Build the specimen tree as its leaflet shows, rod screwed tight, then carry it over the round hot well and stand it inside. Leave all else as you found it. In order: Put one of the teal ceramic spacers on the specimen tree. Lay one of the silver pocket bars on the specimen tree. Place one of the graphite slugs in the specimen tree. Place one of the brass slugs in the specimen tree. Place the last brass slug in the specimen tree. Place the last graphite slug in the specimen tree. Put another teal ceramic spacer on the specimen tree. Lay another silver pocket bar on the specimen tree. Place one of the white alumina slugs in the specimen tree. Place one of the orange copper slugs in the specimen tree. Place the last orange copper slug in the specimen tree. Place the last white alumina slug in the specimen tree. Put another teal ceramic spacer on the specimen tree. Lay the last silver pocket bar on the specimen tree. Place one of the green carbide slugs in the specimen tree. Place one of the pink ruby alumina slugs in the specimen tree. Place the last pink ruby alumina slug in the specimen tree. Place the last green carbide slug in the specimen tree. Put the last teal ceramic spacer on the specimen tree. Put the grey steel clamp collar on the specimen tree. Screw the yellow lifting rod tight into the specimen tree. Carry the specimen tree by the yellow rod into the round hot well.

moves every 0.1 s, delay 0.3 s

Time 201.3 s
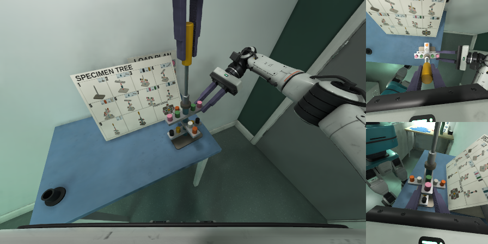C550 R519587343431557456447500585036e582543299 L505532334500600500584500555027e454482283 E500550

L500500500500554499500
L501500500500554499500
L501500500500554500500
L501500500500554499500e499503502
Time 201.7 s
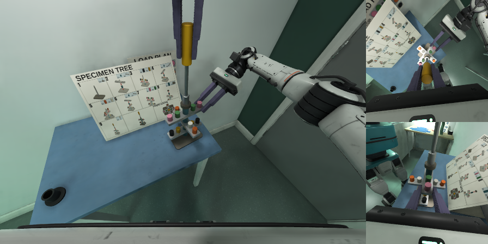C550 R519587343431557456447500585036e582543299 L505532334500600500597500474027e453485285 E500550

L501500500500554499500
L501500500500554499500
L501500500500554499500
L501500500500554499500
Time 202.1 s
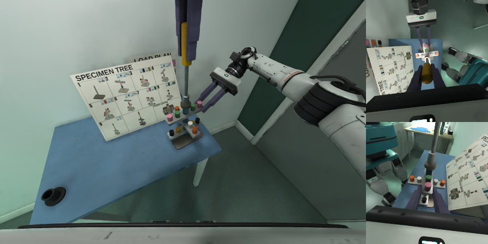C550 R519587343431557456447500585036e582543299 L505532334500600500546500411027e452487287 E500550

L501500500500554499500
L501500500500554499500
L501500499500554500500
L501500499500554500500
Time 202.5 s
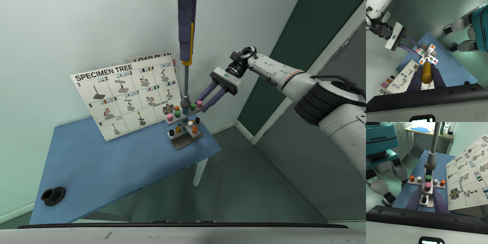C550 R519587343431557456447500585036e582543299 L505532334500600500465500406027e452489288 E500550

L501500499500554500500e500502501
L501500499500554500500
L500500499500554500500
L500500499500554500500
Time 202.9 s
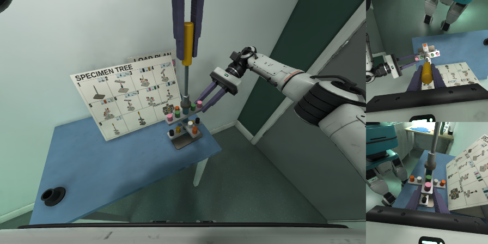C550 R519587343431557456447500585036e582543299 L505532334500600500407500463027e451492290 E500550

L500500499500542500500
L500500499500520500500
hold
hold
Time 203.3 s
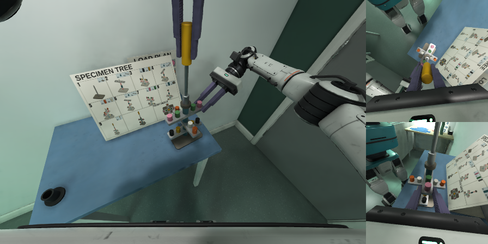C550 R519586343431557456447500585036e582542299 L505532334500600500410500544027e451493291 E500550

L500500499500500500512
hold
hold
hold
L500500500500496500500
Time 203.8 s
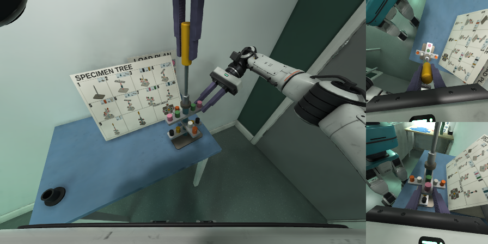C550 R519586343431557456447500585036e582543299 L505532335500600500419500559027e451493291 E500550

L500500501500476500500
L500500500500456500500
L500500500500448500500
L500500500500446500500e500493497
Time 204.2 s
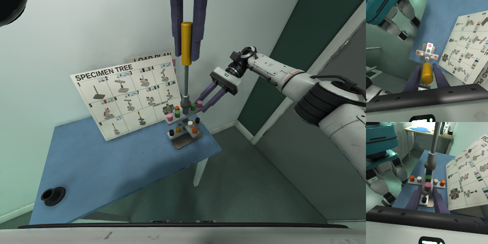C550 R519586343431557456447500585036e582543299 L505532334500600500415500553039e451493291 E500550

L500500500499446500500
L500499500500446500500
L500500500500446500500
L500500500500446499500
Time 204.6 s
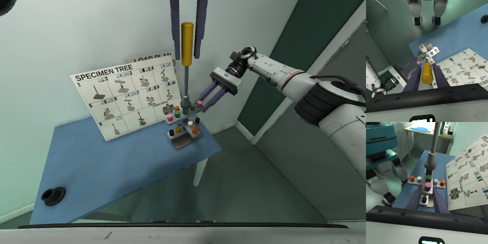C550 R519587343431557456447500585036e582543299 L505532334500600500403500476039e451492290 E500550

L500500500500446500500
L500500500500446500500
L500500500500446500500e500493495
L500500500500446500500
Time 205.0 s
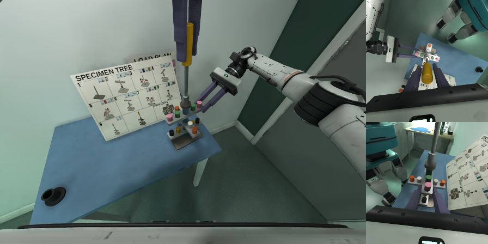C550 R519587343431557456447500585036e581543299 L505532334500600500453500412039e451490289 E500550

L500500500500446500500
L500500500500446500500
L500500500500446500500
L500499500500446500500
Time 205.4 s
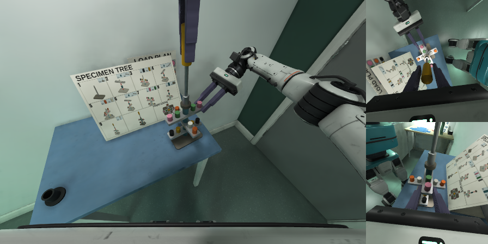C550 R519587343431557456447500585036e582543299 L505532334500600500534500406039e452488287 E500550

L500499500500446500500
L500500500500446500500e503493493
L500500500500446500500
L500500500500446500500
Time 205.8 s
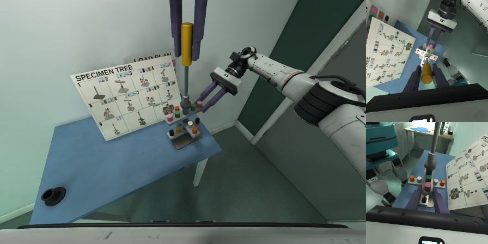C550 R519587343431557456447500585036e581543299 L505532334500600500593500462039e452486286 E500550

L500500500500446500500
L500500500500447500500
L500500500500447500500
L500500500500446501500
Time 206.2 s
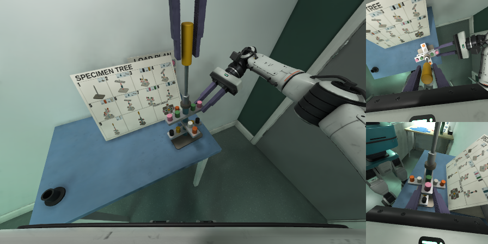C550 R519586343431557456447500585036e582543299 L505532334500600500590500543039e453483283 E500550

L500500500499446500500e507494493
L500500500500446500500
L500500500500446500500
L500500500500450500500
